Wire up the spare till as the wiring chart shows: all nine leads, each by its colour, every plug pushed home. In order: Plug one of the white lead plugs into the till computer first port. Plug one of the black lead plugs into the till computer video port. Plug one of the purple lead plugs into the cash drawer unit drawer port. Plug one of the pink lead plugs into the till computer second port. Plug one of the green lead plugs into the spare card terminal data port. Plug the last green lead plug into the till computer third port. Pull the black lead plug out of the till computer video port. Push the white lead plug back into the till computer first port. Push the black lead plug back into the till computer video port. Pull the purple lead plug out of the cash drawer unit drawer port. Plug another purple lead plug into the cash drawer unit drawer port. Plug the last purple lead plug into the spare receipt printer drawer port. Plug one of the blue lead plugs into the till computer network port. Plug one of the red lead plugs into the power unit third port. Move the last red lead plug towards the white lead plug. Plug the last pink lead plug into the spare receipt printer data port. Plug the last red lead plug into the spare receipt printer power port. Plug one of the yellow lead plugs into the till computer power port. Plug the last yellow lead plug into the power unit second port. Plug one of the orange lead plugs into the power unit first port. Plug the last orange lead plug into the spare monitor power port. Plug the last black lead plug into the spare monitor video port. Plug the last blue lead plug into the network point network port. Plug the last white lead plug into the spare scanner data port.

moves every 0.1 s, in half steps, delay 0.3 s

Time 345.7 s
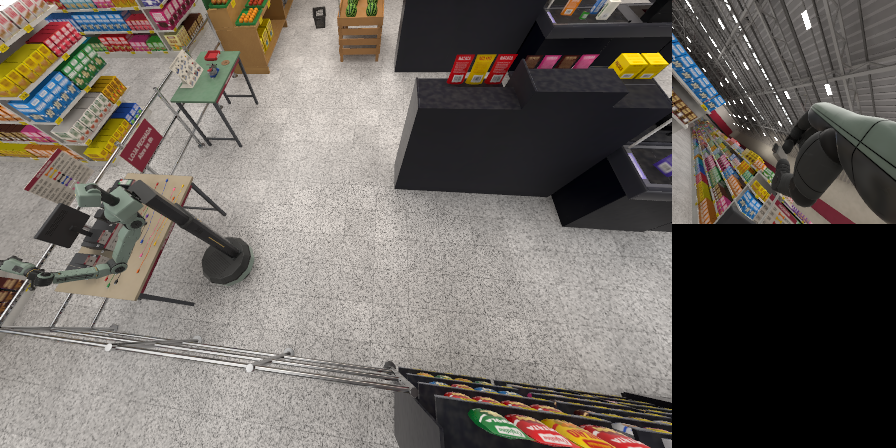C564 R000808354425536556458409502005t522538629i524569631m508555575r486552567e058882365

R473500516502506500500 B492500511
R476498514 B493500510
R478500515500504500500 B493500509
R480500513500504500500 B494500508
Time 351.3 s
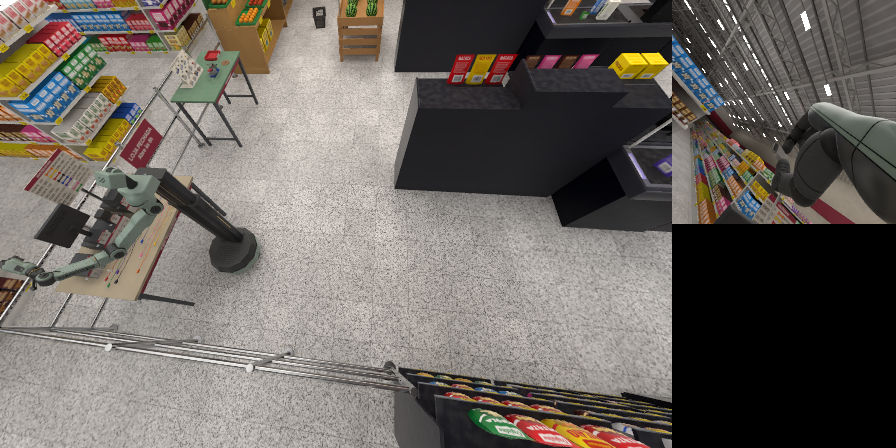C564 R000807355425536556458409502005t522538629i524569631m508555575r486552567e075855384

hold
hold
hold
hold
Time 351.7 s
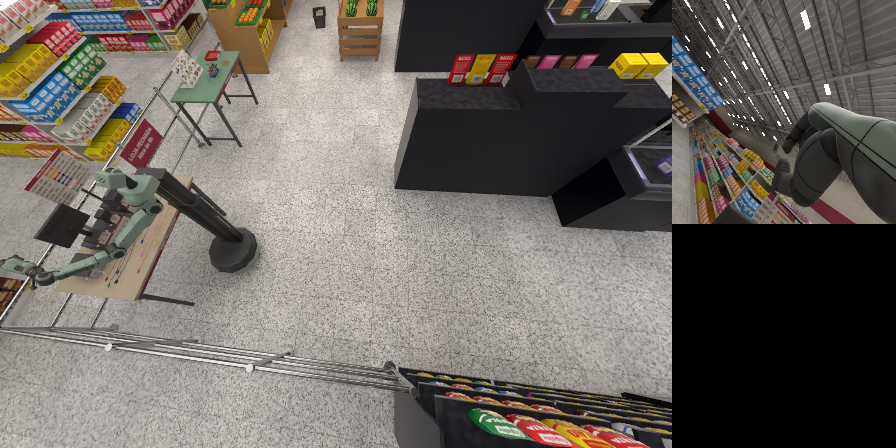C564 R000808356425536556458409502005t522538629i524569631m508555575r486552567e075855384

hold
B496500500
B486500500
B473500498
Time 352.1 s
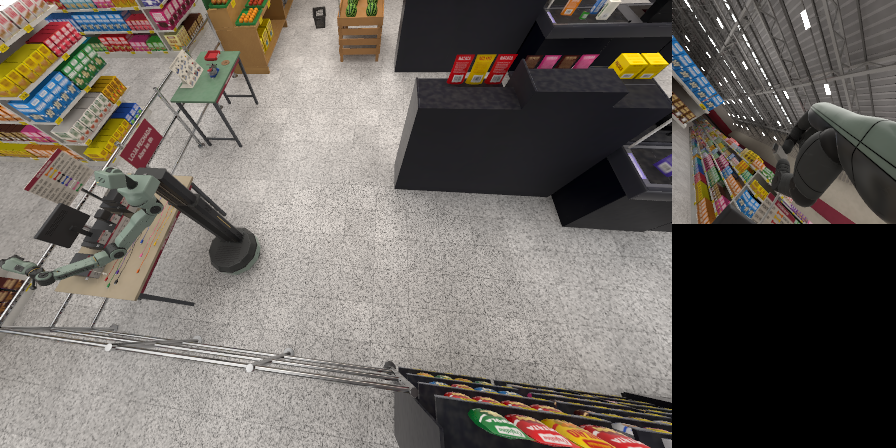C564 R000808356425536556458409502005t522538629i524569631m508555575r486552567e075855384

B462500496
B454500496
B449500496
B447501496
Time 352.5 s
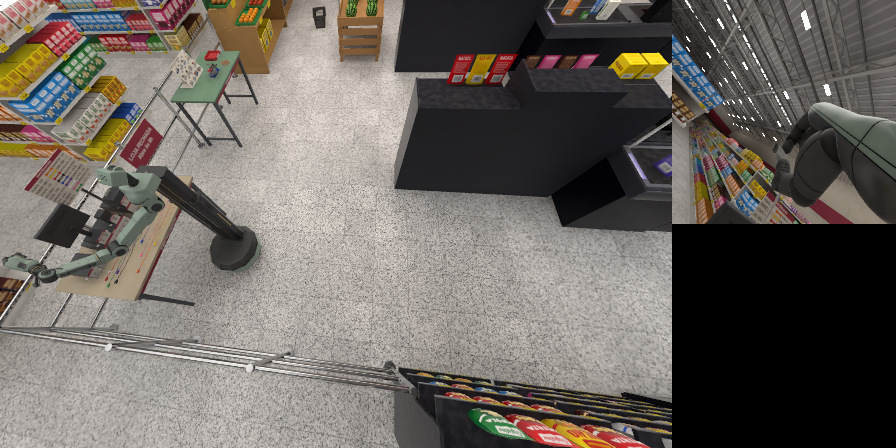C564 R000808362425535556458409502005t522538629i524569631m508555575r486552567e076855390

B449501497
B453500499
B460500500
B470500499
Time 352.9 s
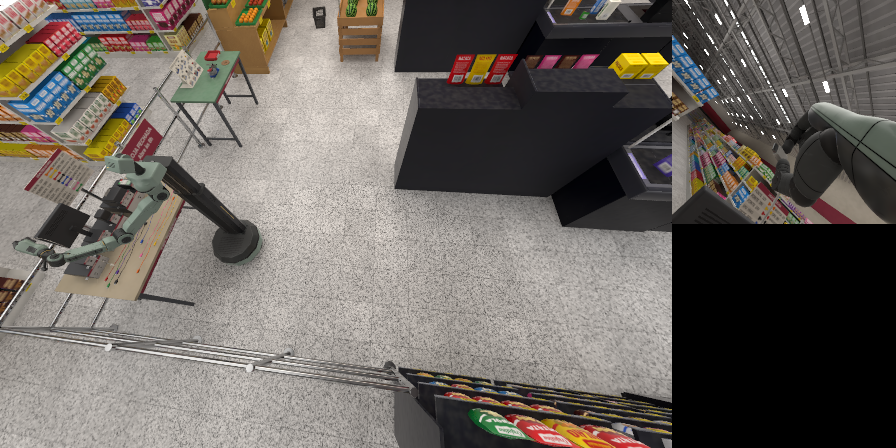C564 R000808389426536557458409503005t522538629i524569631m508555575r486552567e077855413

B482500499
hold
hold
hold
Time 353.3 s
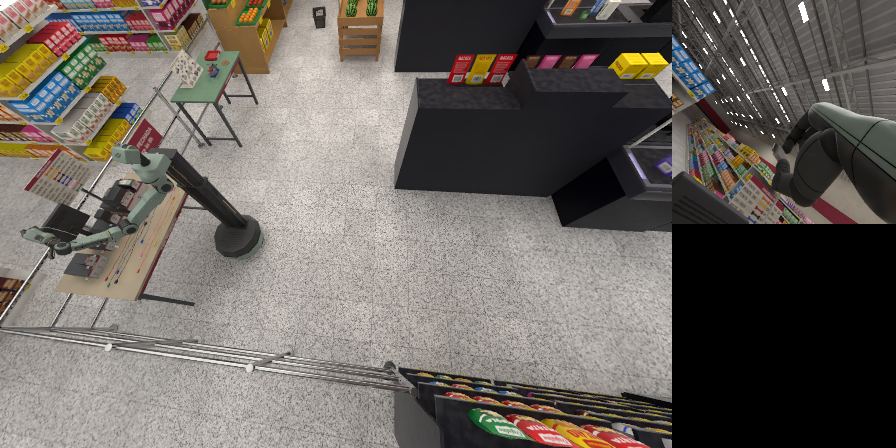C564 R000807406426536557458409503005t522538629i524569631m508555575r486552567e078855431

hold
hold
hold
hold
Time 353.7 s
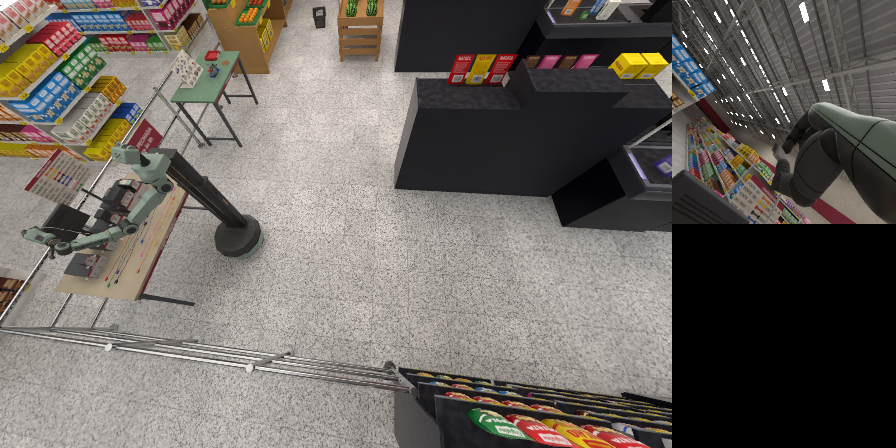C564 R000808405426536557458409503004t522538629i524569631m508555575r486552567e078855433

hold
hold
hold
hold
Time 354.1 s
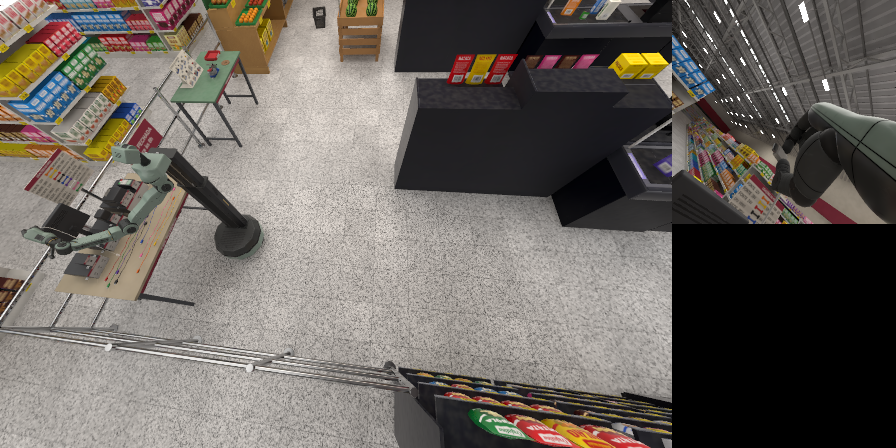C564 R000808405426536557458409503004t522538629i524569631m508555575r486552567e078855433

hold
R502500502
R501500506
R504500513
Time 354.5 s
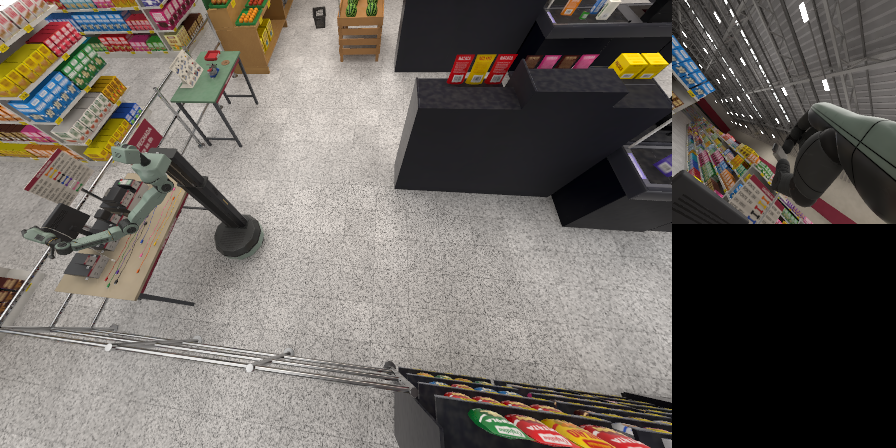C564 R000808405426536557458409503004t522538629i524569631m508555575r486552567e078855433

R505500519500502500500
R506500525
R509500532500504500500
R510502538500504500500
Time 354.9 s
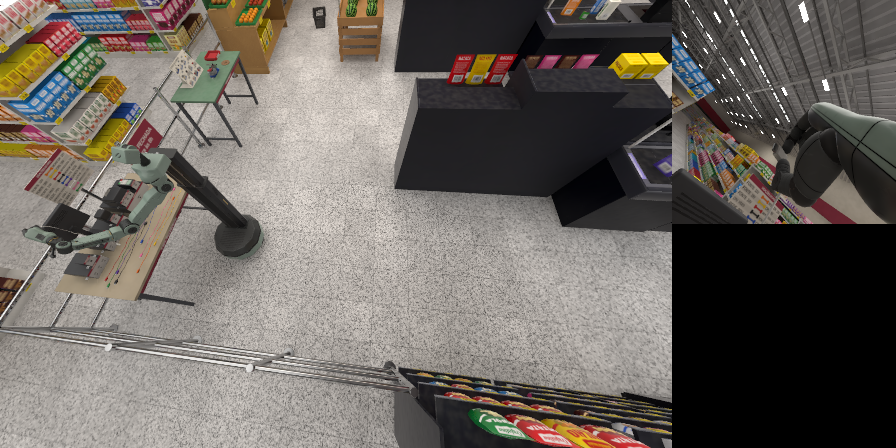C564 R000808407426536557458409503004t522538629i524569631m508555575r486552567e078857433

R511500544500504500500
R514500553500504502500t501513494
R515500559500506502500t501515492i503486492
R516500565500506500500t501513494i503488494
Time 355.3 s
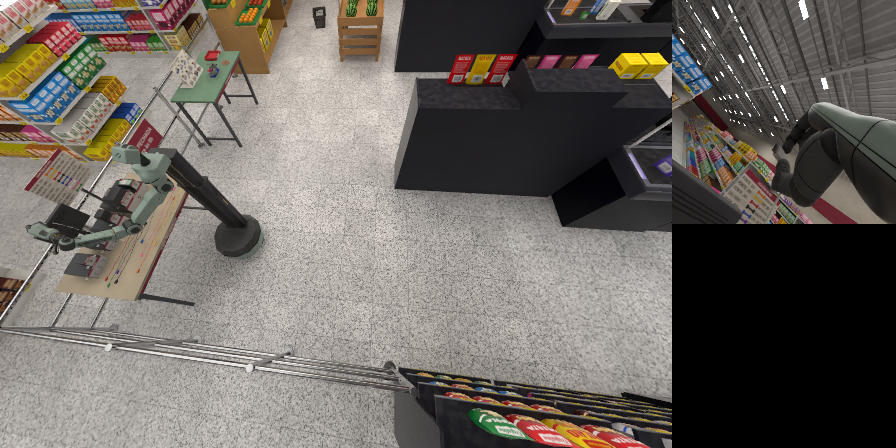C564 R000808415427536559458409504004t522538629i524569631m508555575r486552567e078862436

R519500572498506500500t501515493i503486492
R520502580498508500500t502517492i502484490
R522502584500508500500t502518491i502482489
R525500591500508500500t503520489i502480487
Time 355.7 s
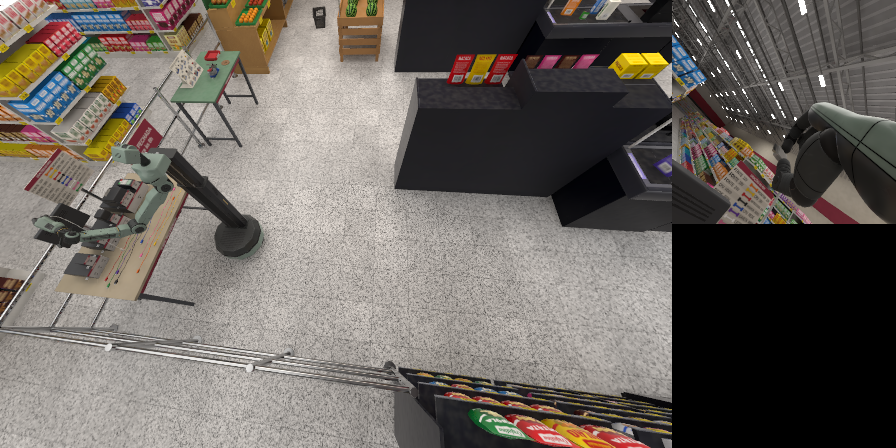C564 R000808429429536561459409506004t521539629i526569632m508555575r486552567e078871441

R526500597498508502500t503522488i502479486
R525502599498510502500i505478485
R525502601500510500500
R525500601500510500500
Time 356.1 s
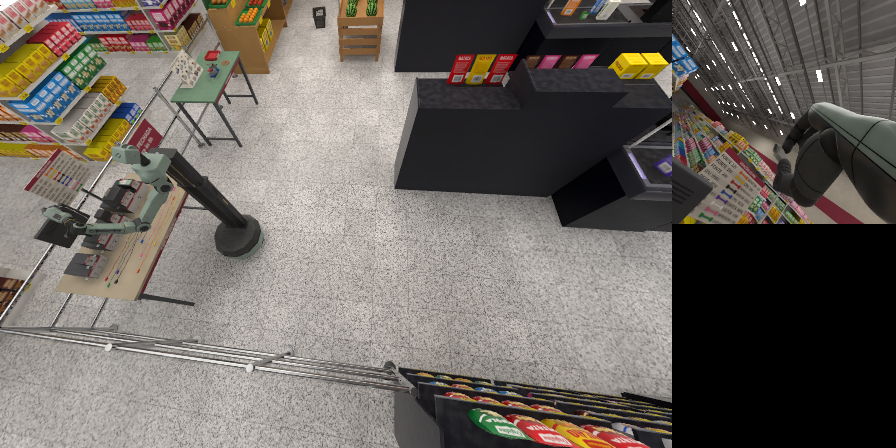C564 R000808449432536564459409509004t520539629i524569632m508555575r486552567e078880448

R527500601498510500500
R527502601498508500500
R527502601500508500500
R527500601500510502500
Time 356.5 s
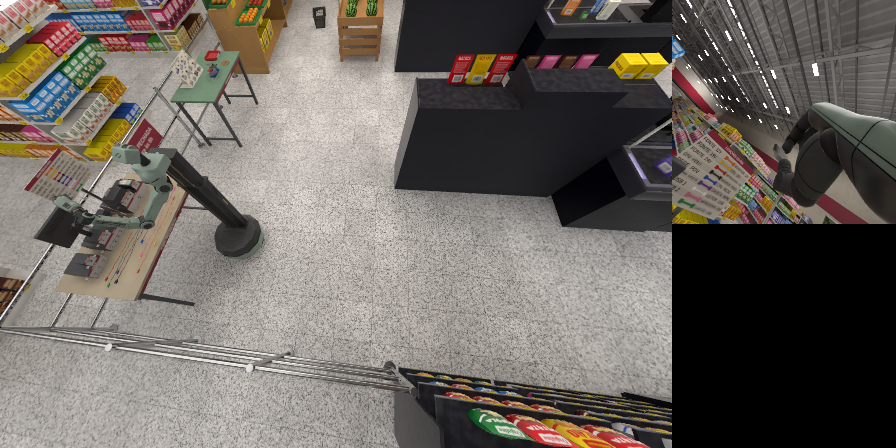C564 R000809471436537568461409512004t520539629i524569632m508555575r486552567e076887457

R525500601498510502500
R525502599498508500500
R527502599498508500500
R527502601498508500500
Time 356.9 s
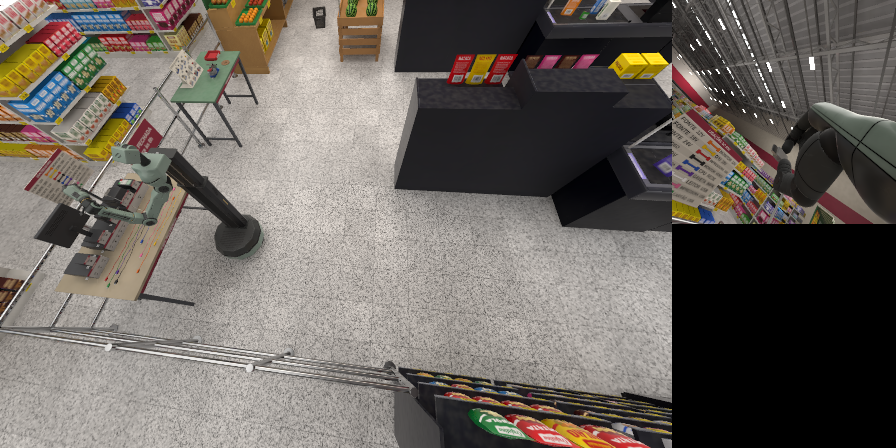C564 R000809495440537571462409516004t520539629i524569632m508555575r486552567e074893468

R527502603500508500500
R527500601500510502500
R527500601498510502500
R525502599498508500500t505521489i504480486
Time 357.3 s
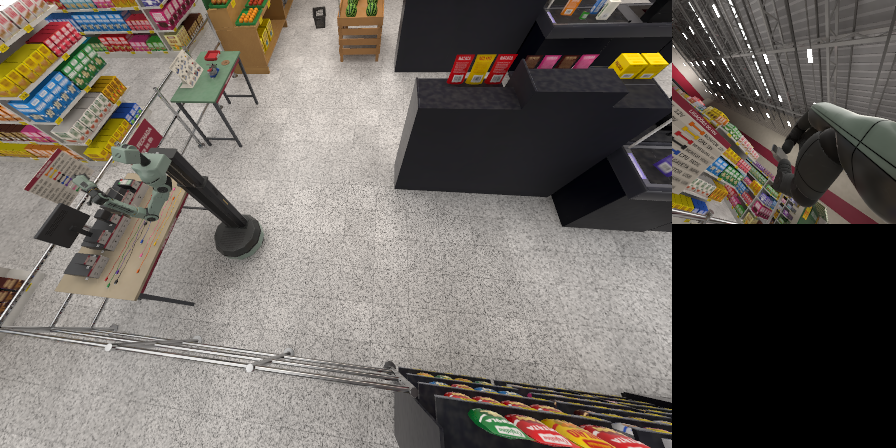C564 R000810517444538573463409519004t520539629i524569632m508555575r486552567e072896480

R525500599500508500500t505517492i504483489m500500499r500500499
R527500601500508500500t504515493i503485490
R527502601498508500500t504517491i503483489m501500500r501500500
R527502599498508502500t503514493i503487492
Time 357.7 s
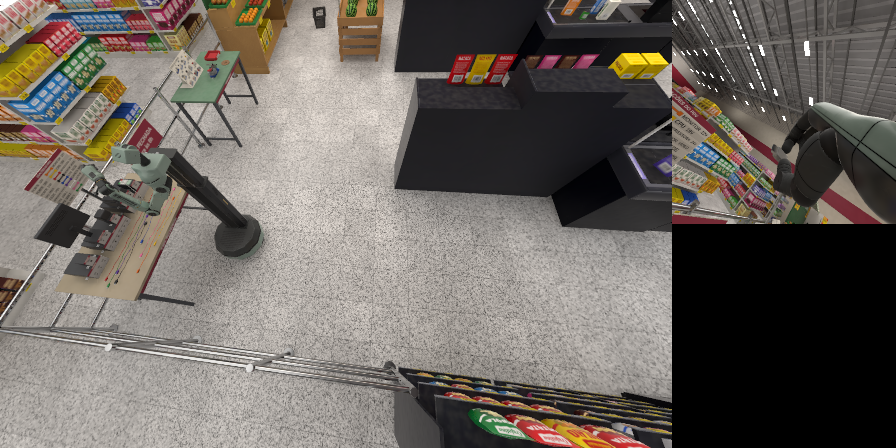C564 R006810540449539576465409522004t520539629i525569632m508555575r486552567e070898494

R526500597500508502500t502511495i502489494
R524500593500506500500t502512494i501488493
R523500586498506500500i501489493
R522500578498506502500t502511495
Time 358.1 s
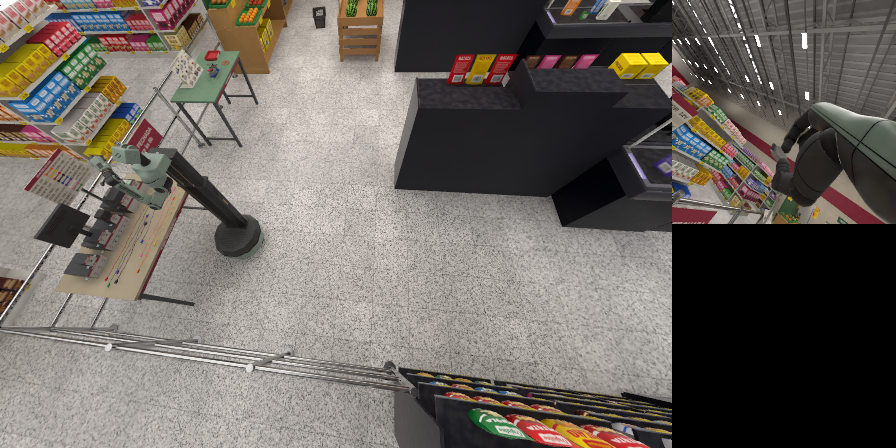C564 R012811563453539579466409525004t522539629i526569632m509555575r487552567e069899510

R519500572500506502500i502489494
R518500566500506500500
R517500559500506500500t501512494
R514500553
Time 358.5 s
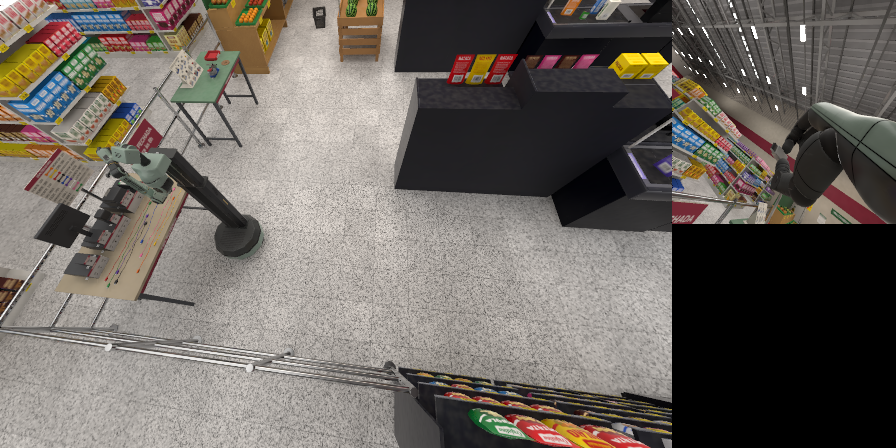C564 R016811582456540581468409528005t523538629i524569631m509555575r487552567e071899524

R511502546500504500500
R510500540
R509500534500502502500
R508500526
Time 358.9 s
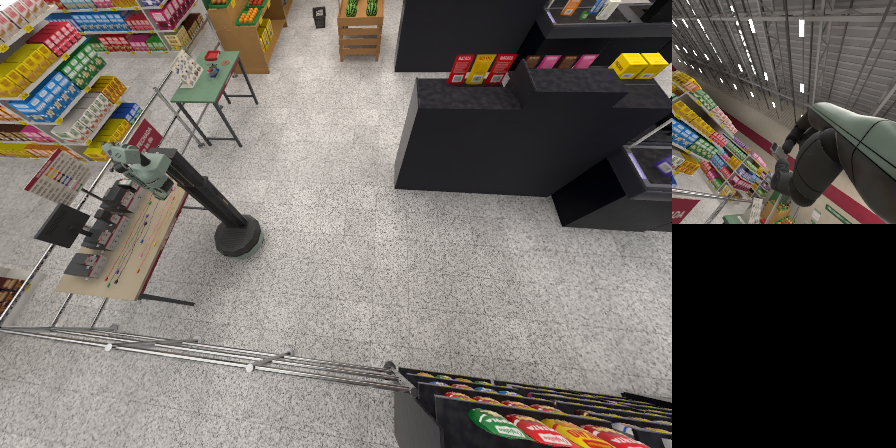C564 R020811595459540582469410529005t523538629i524569631m509555575r487552567e074898534

R507500519500502500500
R504500513
R503502507
R501518496
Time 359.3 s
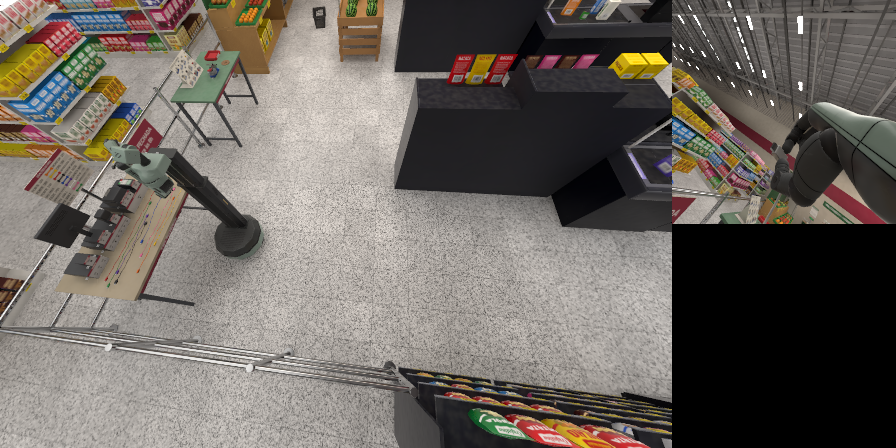C564 R022811602460540582470409530005t523538629i524569631m509555575r487552567e076898539

R498538486
R497554477
R498562473
R497566469
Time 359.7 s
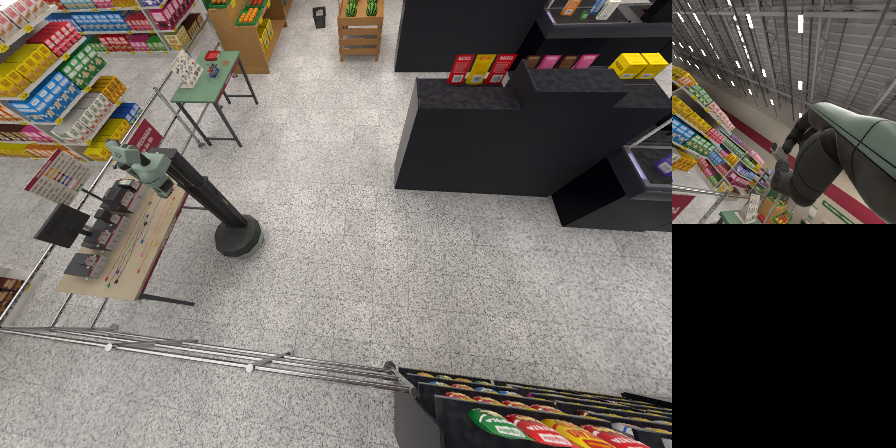C564 R022814603461541583470410530005t523538629i524569631m509555575r487552567e077899540

R495570467
R495570465
R496566461498500498500
R496564457497498493500t500515493i502488493m499499501
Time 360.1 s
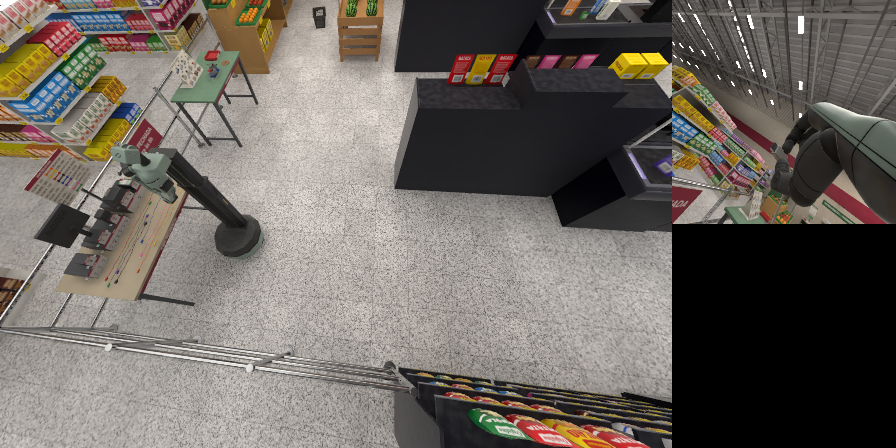C564 R021828597461540583470409530005t523538629i524569631m509555575r487552567e086910531

R496562457496496489500t500513493i502489494
R497558455494496489500
R497556453494496489500t501514493i503488493
R496556449494494489500m500501499
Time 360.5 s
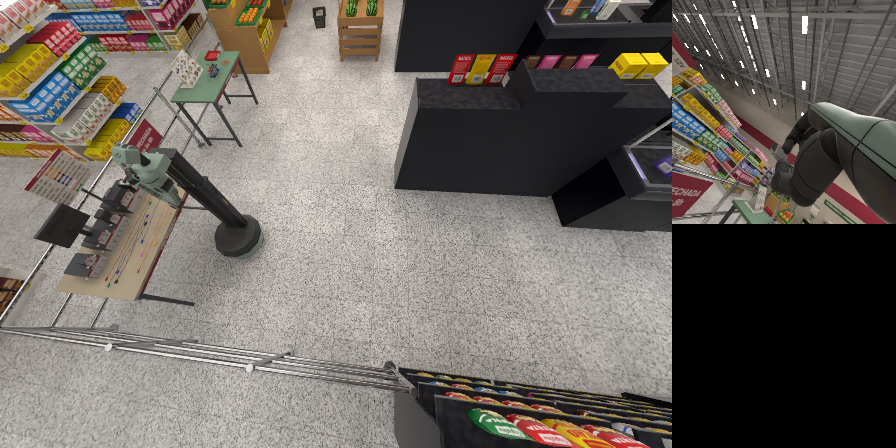C564 R020843588461542582467411531004t522538629i524569631m508554575r487552567e098918522

R496554447494494489500t501512494i502490494
R496552447494496489500t501513494i501489494
R496552447494496489500t502515493i501486492
R496552445494496489500t502517492i502484491m500499501
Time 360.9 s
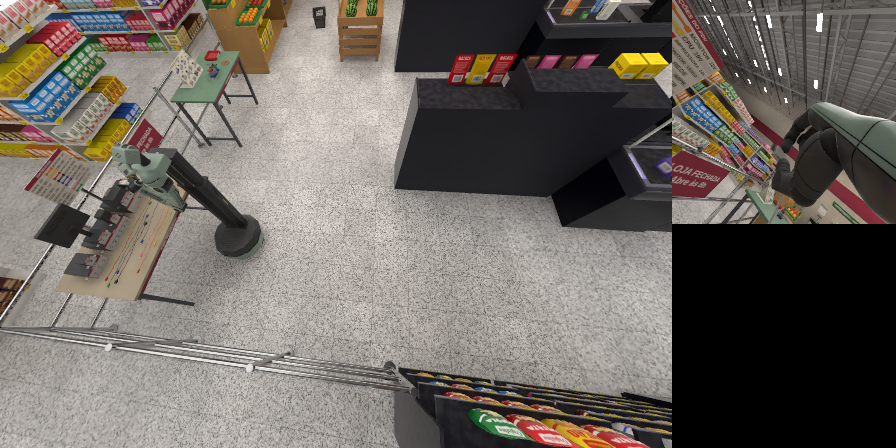C564 R020856576462549578458415533004t522539629i526569632m508554575r487552567e106923515

R497552443494496489500t503519490i503482489
R495548443495494491500t504521488i504480487
R495548443493494491500t504523487i505479486
R497548443494496489500
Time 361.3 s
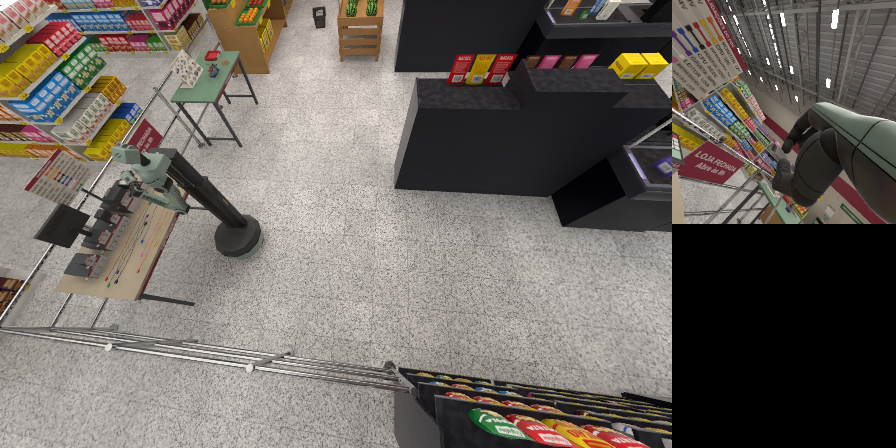C564 R019868564464555575451420535004t521539629i524569632m508554575r487552567e113925510

R496550445494496489500
R494550445494494489500
R497550443494494489500
R497550443494496489500
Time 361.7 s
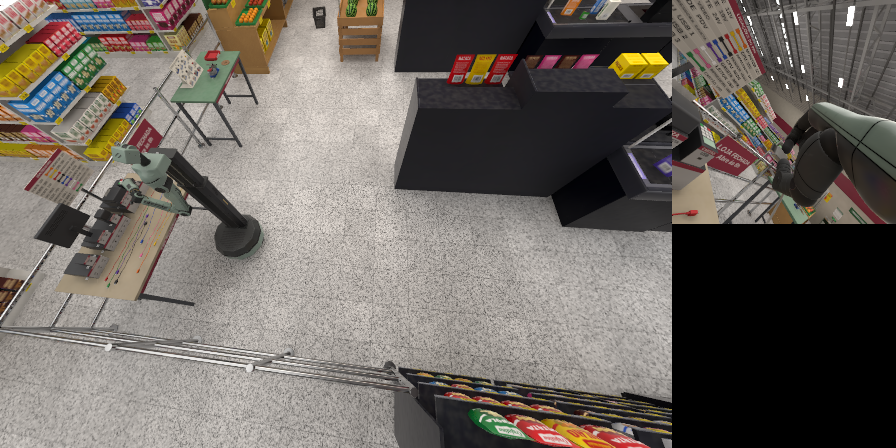C564 R018879551465561572444426536004t521539629i524569632m508554576r487552567e119927506

R494550445496496489500
R494552446494494489500
R496554447494494487500
R496552447494494485500
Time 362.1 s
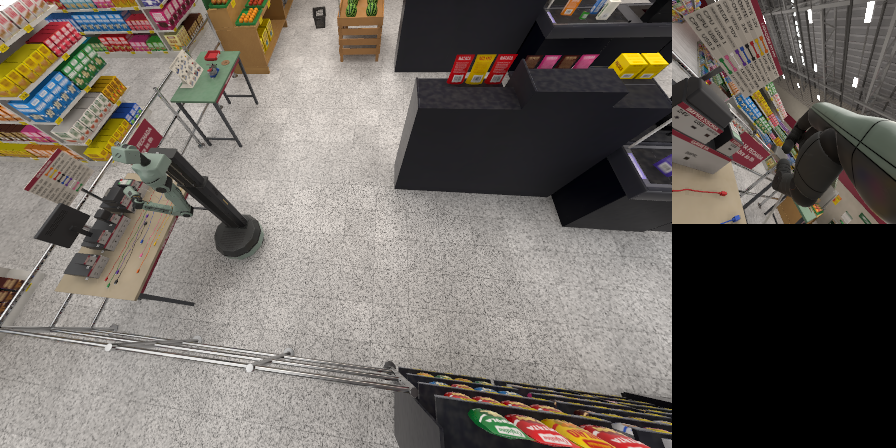C564 R018891538468566568437432536004t521539629i524569632m508554576r487552567e123928504

R494548448494494485500
R495528469
R499508492
Rt504521488i504480487
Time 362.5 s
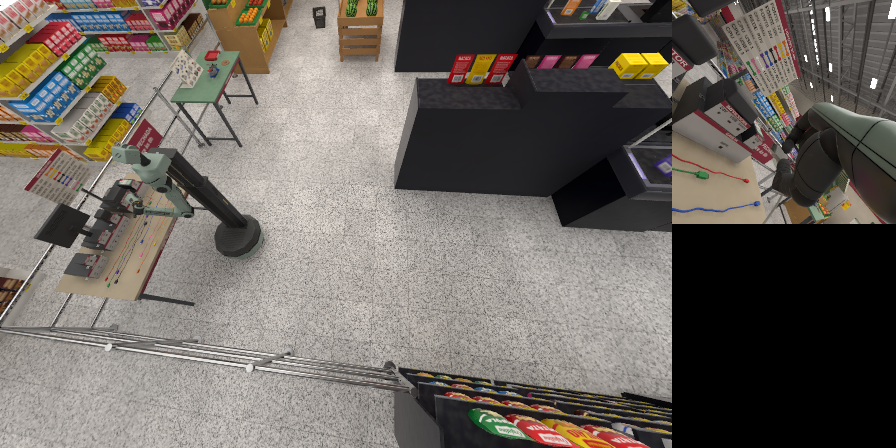C564 R017903526472571564429440536004t521539629i524569632m508554576r487552567e125928502

Rt503517491i503484490m500501499r499500500
R500500500t503513494i503488493m500501498r499500499
Rt502511495i499489494
Rm501500500r501500500
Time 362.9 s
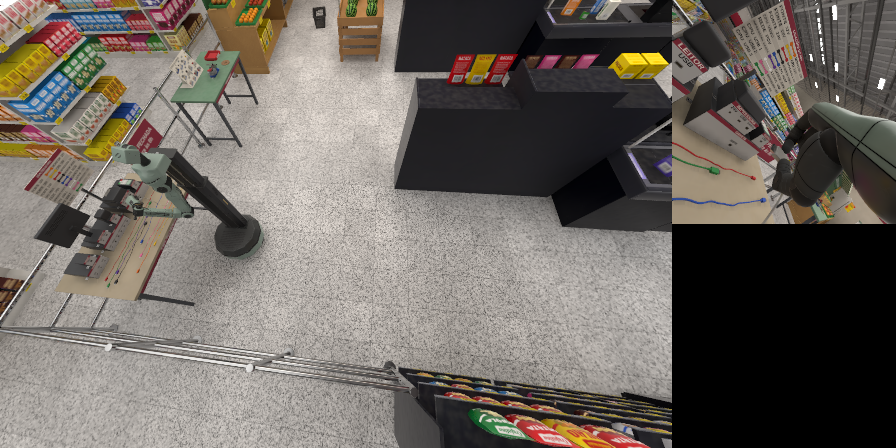C564 R017906523473573563427442536003t521539629i525569632m508554576r487552567e125928502

R498514486499498496500r500500501
R496536463498494490500
R494550448496494485500
R494552445494494485500t503513493i502489493
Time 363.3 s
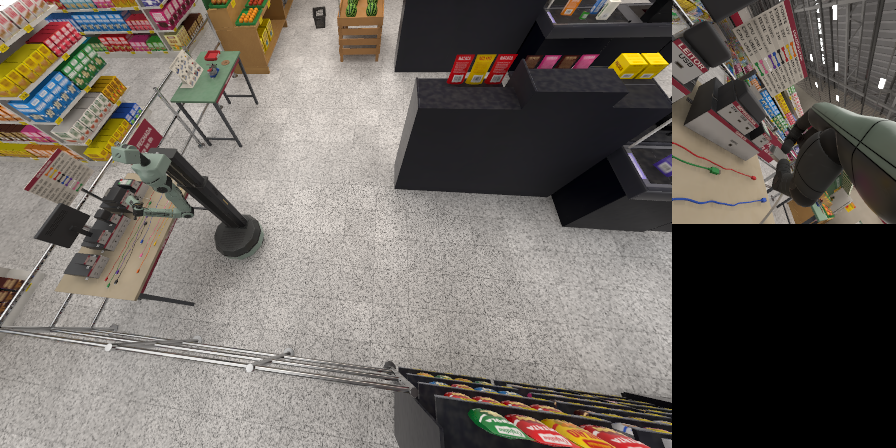C564 R017906523473573563427442536004t521539630i524569632m508555574r486552566e125928502

R494552445494494485500t504516492i503487492m499500501
R494554446494494485500t503518491i503485491
R494552446494494485500t501512494i502489494
R496548449496494485500t499497503i499503504m500498514r501496513
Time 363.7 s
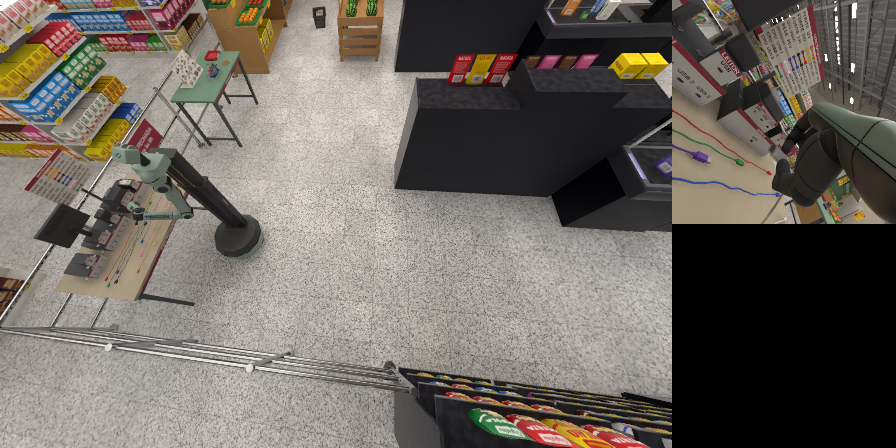C564 R016917511478577560419451534000t523545626i526562628m509555575r486552567e124928500

R497530469497496491500t499500503i499501504
Rt499502502
R500498500498498500500t500504501
Rt501504498i501496498
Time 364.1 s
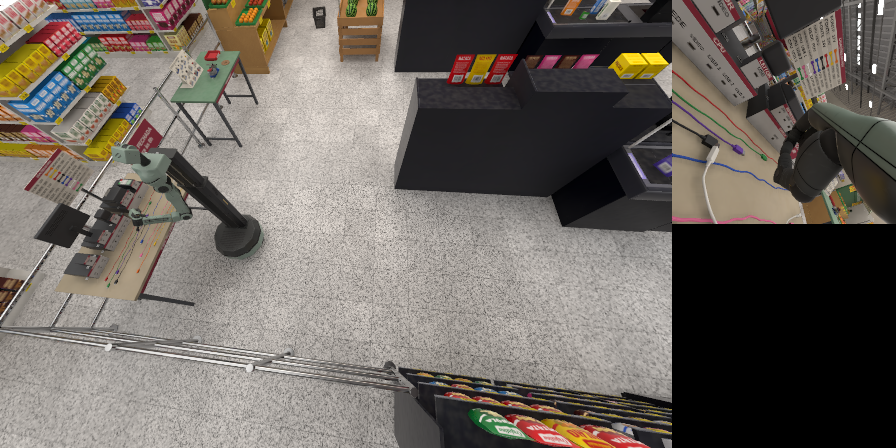C564 R015928500485581557413461531000t523546627i526562629m508552583r487549574e122927497

Rm500500496r500500496
Rt501502498i501497498
Rm500500496
Rm500500496r500501497
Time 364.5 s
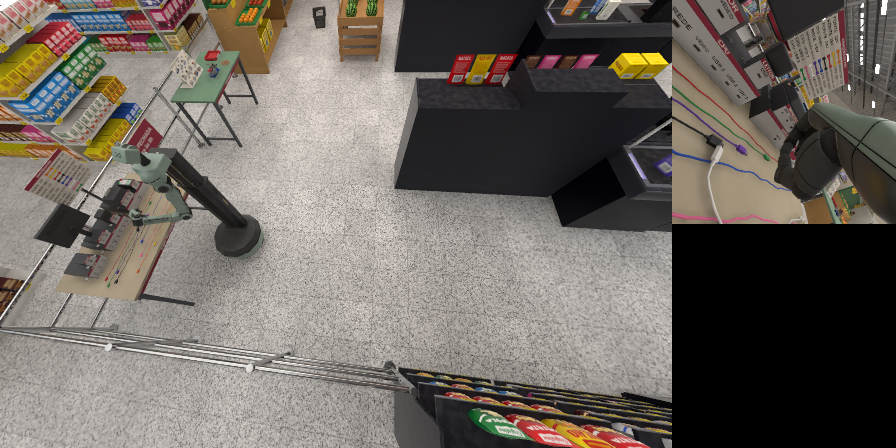C564 R015928500484581556413462531000t522548629i525563631m508552589r487548580e122927497

R500502500498502500500t500501499i500499499
R496508497490512500500t500497500i499504500m500500501r499500500
R495516495482522501500t500491501i498512500m500500505r500499504
R493518495479526503500t500487501i498516500m500500503r500499506
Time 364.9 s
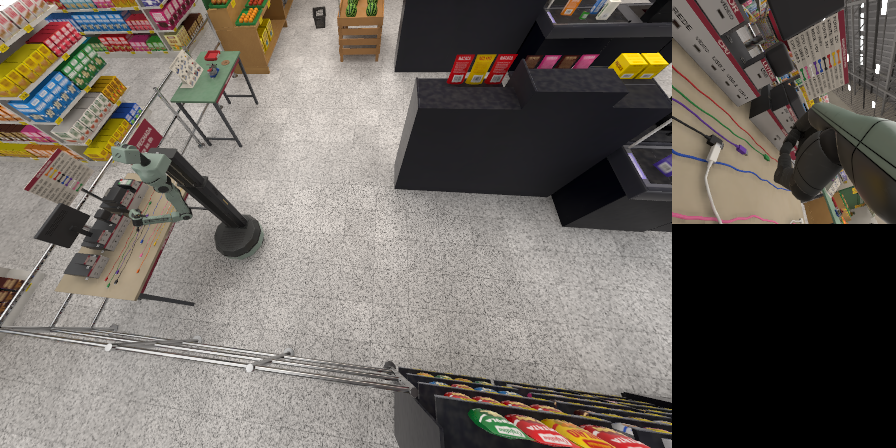C564 R015929500484581556413462531000t522547628i526562631m508553583r487549575e122927497

R494514497479526503500m500500503
R496512497479526505500t500494500m500500503
R496514497479528507500
R496514497478528509500
